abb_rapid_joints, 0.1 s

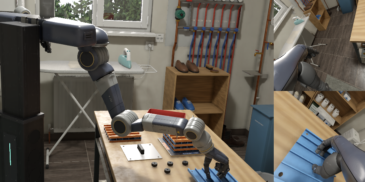R joints 81 35 7 61 22 -69 -46, 215 -730 44, 0 0 -100, 71 -70 0, 29, tips 15 24 124, 24 68 126, 7 68 125, -10 42 57, -22 41 51. L joints -95 -66 144 125 79 -113 19, 336 357 364, 0 0 -100, -100 0 0, 96, tips 15 12 123, 21 -106 124, 4 -106 125, -13 -107 122, -28 -104 102. Torso joints 657. Base. Camera -1060 -1127 746, 82 50 -28, 54 -84 6
T_ROB_R: MoveAbsJ [80.6,35.1,7.1,60.9,21.7,-68.7,-46.0], vmax, fine, tool0;
T_ROB_R: g_MoveTo 29.0;
T_ROB_R: Set_thumb [15.2,24.1,124.0];
T_ROB_R: Set_index [24.0,67.9,125.6];
T_ROB_R: Set_middle [6.9,68.3,124.9];
T_ROB_R: Set_ring [-9.8,41.5,56.7];
T_ROB_R: Set_little [-21.9,41.2,51.5];
T_ROB_L: MoveAbsJ [-94.6,-66.3,143.6,124.6,79.0,-112.8,18.5], vmax, fine, tool0;
T_ROB_L: g_MoveTo 96.0;
T_ROB_L: Set_thumb [15.0,12.0,123.1];
T_ROB_L: Set_index [21.1,-105.7,124.2];
T_ROB_L: Set_middle [4.0,-106.2,125.3];
T_ROB_L: Set_ring [-12.5,-106.9,121.5];
T_ROB_L: Set_little [-28.1,-104.4,102.2];
Set_torso [657.2];
Set_base [0.0,0.0,0.0];

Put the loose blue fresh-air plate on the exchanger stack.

T_ROB_R: MoveAbsJ [80.0,34.6,6.9,63.0,21.3,-69.7,-44.8], vmax, fine, tool0;
T_ROB_R: g_MoveTo 14.2;
T_ROB_R: Set_thumb [16.9,41.0,120.0];
T_ROB_R: Set_index [22.7,59.1,122.8];
T_ROB_R: Set_middle [6.2,61.1,122.6];
T_ROB_R: Set_ring [-9.9,42.4,56.0];
T_ROB_R: Set_little [-21.7,41.6,50.5];
T_ROB_L: MoveAbsJ [-94.6,-66.2,143.6,124.6,79.0,-112.8,18.5], vmax, fine, tool0;
Set_base [-0.1,-0.3,0.0];
